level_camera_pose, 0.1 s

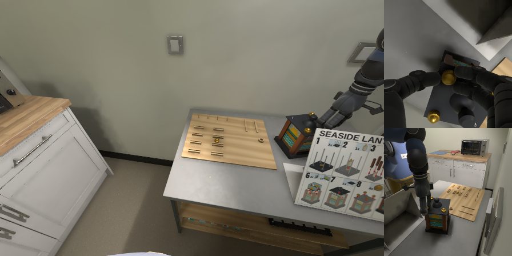R 582 441 473, -1 100 0, -92 -1 -40, 20, tips 0 -24 159, 15 20 160, -15 19 160. Base. Camera 611, 0 68 74, 100 1 0
R645610368499600500408499460020t500500500i500500500m500500500 B500500500

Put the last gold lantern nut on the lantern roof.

R645610368499600500408499460032t500495500i500506500m500508500
